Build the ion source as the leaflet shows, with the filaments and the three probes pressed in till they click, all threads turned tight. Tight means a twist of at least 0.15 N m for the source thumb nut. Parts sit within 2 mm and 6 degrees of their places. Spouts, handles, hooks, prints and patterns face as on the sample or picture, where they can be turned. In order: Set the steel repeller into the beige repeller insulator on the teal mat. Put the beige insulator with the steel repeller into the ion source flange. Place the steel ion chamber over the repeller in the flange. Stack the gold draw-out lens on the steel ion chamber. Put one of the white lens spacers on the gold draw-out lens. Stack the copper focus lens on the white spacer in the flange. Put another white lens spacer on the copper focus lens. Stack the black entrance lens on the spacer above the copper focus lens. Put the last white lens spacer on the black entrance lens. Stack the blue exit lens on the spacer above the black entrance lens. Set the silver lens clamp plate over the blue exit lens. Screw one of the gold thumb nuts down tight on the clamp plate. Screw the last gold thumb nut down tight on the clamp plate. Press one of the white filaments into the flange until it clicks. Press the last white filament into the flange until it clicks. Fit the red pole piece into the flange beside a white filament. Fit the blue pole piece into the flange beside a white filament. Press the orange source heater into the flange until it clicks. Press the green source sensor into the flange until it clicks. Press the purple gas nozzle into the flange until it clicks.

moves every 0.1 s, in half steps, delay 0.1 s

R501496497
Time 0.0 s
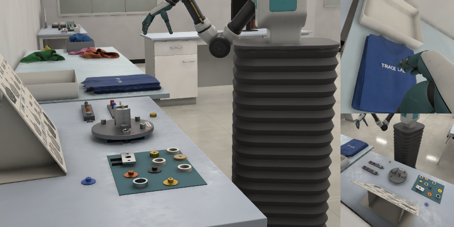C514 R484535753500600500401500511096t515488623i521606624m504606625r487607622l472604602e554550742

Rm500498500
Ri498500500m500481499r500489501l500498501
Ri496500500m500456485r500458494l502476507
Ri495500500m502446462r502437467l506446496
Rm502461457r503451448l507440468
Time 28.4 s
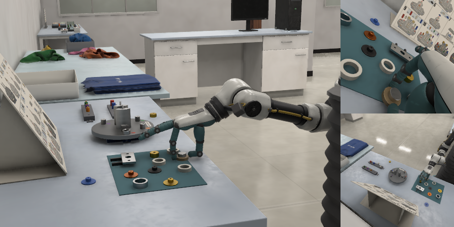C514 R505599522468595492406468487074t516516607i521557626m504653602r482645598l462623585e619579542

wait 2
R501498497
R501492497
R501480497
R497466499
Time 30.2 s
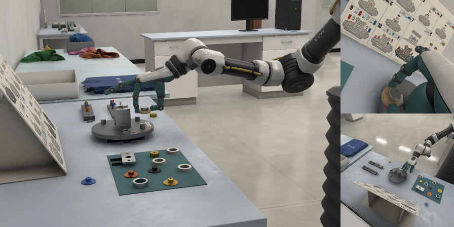C514 R477574557469595492406468487074t516516607i522557626m504653602r482645598l462623585e593555578

R437454577
R438454576
R443460573
R458484555
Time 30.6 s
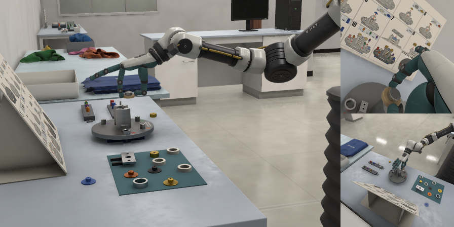C514 R466567571469595492406468487074t516516607i522557626m504653602r482645598l462623585e582547579

R477508532
R493514511
hold
hold
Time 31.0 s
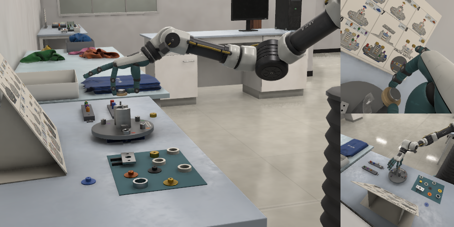C514 R460567579469595492406468487074t516516607i522557626m504653602r482645598l462623585e576545577

R502496496
hold
R500506500
R499520503
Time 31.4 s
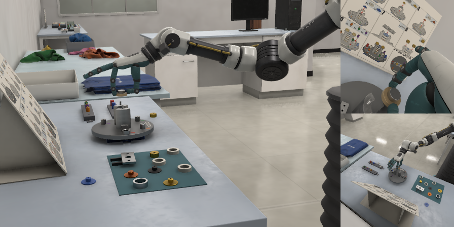C514 R460568579469595492406468487074t516516607i522557626m504653602r482645598l462623585e576545577

R499534503
R499540503
R503532501
hold
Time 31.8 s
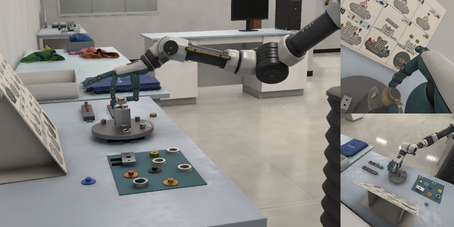C514 R459575579469595492406468487074t516516607i522557626m504653602r482645598l462623585e575547575

R504500500
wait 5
R503494498
hold
hold
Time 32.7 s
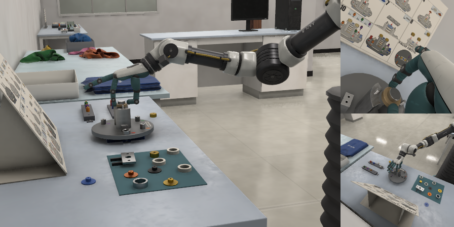C514 R459576580469595492406468487074t516516607i522557626m504653602r482645598l462623585e576548574

hold
R503498498498502501500
R502502496496502500500
R502504496
R501504497
R502502499
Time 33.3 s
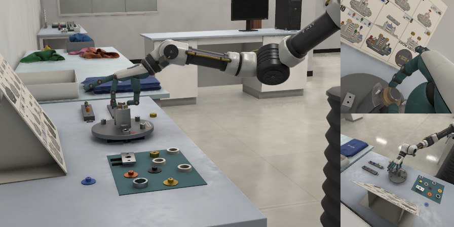C514 R459577579468594490406467489074t516516607i522557626m504653602r482645598l462623585e576548574

hold
hold
hold
R503508498
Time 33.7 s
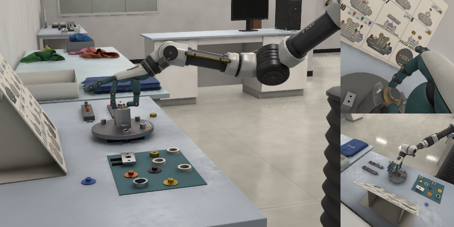C514 R459578579468594490406467489074t516516607i522557626m504653602r482645598l462623585e576548574

R503520498
R503530498
R503530498
R503532498
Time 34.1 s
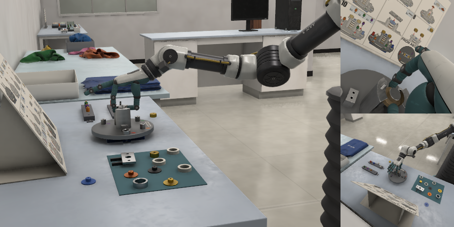C514 R459581579468594490406467489074t516516607i522557626m504653602r482645598l462623585e576549573

R503532498
R502530499
R502526499
R503520498
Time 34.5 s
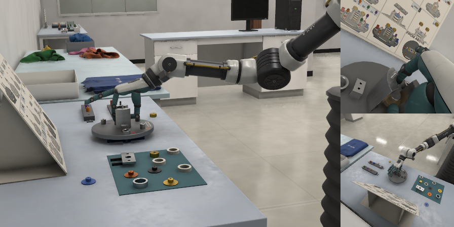C514 R459589579468594490406467489074t516516607i522557626m504653602r482645598l462623585e576551571

R503512498
hold
hold
hold
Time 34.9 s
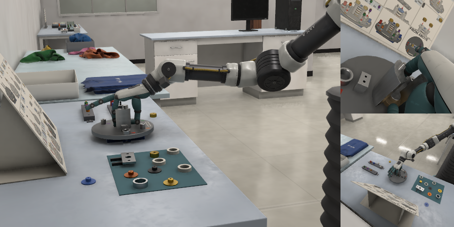C514 R459592579468594490406467489074t516516607i522557626m504653602r482645598l462623585e575552569

Rt500501500i500508500
Rt500501500i499508500
Rt500499500i499508500
Rt500499500i500508500
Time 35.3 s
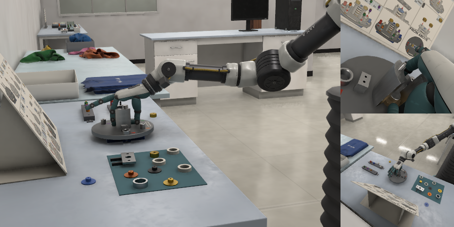C514 R459592579468594490406467489076t516517607i521562626m504653602r482645598l462623585e575552569

Ri500504500
Ri500501500
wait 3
R506494499
R507488500
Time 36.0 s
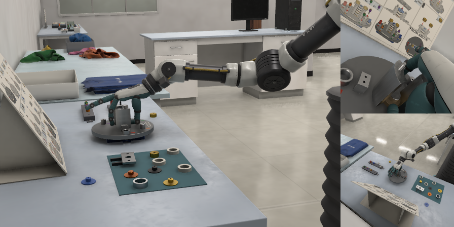C514 R459592579468594490406467489080t516516607i521568626m504653602r482645598l462623585e575552569

R507470500
R504452500
R503442498
R503438498
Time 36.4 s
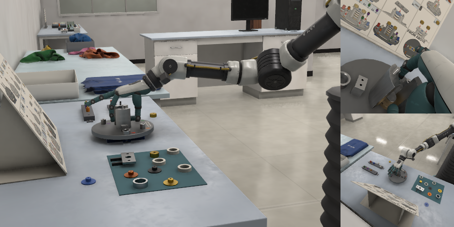C514 R460588580468594490406467489080t516516607i521568626m504653602r482645598l462623585e576551571

R503436498500498500500
R504434495500496500500
R508436474500490500500
R513446451500486500500
